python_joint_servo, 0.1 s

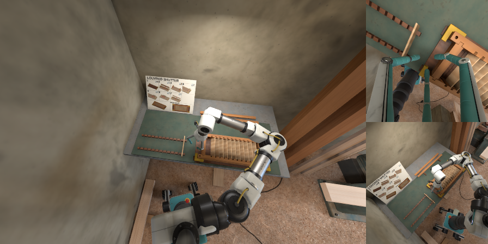R joints 87 61 -75 120 -89 92 -11, 428 -182 116, 4 11 -99, -35 -93 -12, 46, tips 0 -29 199, 26 15 200, -26 15 199. Torso joints 289. Base. Camera 117 -25 998, 49 -10 -86, -21 -98 -1
arm.servo_j([1.514, 1.066, -1.314, 2.095, -1.552, 1.608, -0.194])
arm.gripper.move(0.046)
arm.move_thumb(0.000, -0.029, 0.199)
arm.move_index(0.026, 0.015, 0.200)
arm.move_middle(-0.026, 0.015, 0.199)
torso.move(0.289)
base.move(0.000, 0.000, 0.000)

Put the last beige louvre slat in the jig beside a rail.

arm.servo_j([1.559, 0.737, -1.390, 1.948, -1.608, 1.750, -0.015])
arm.move_thumb(0.000, -0.030, 0.199)
arm.move_index(0.025, 0.015, 0.199)
torso.move(0.290)
